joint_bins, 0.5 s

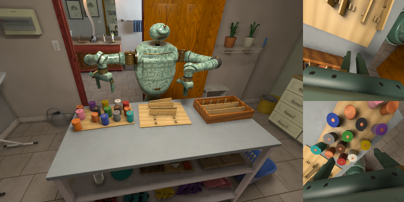R joints 98 89 -72 116 -132 133 -161, 371 -451 1032, -1 0 -100, -65 -76 1, 110. L joints 100 40 -91 120 124 -109 25, 421 146 944, 0 1 -100, -100 -2 0, 16. Torso joints 279. Base. Camera 1301 -377 1492, -82 23 -53, 25 97 2

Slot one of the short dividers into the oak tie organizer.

128 128 128 128 128 128 128 255 138 60 118 120 125 144 186 37 128 128 128 128
